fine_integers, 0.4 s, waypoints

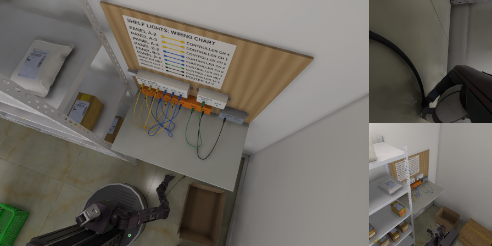R 451 -336 10, 39 -60 -70, 87 49 7, 1, tips 10 28 105, 13 47 106, 5 36 60, -8 34 54, -18 33 49. Base. Camera 370 -474 1977, 31 10 -94, 32 -95 1
45139,-33555,975,12427,20467,-4332,80,1002,2849,10475,1323,4735,10641,521,3642,6036,-801,3369,5366,-1753,3275,4869,0,0,0

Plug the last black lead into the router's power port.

44950,-33619,1175,12432,20472,-4307,0,1330,3806,10197,1506,3412,10210,534,3644,5603,-800,3365,5117,-1709,3269,4582,-21,13,-2
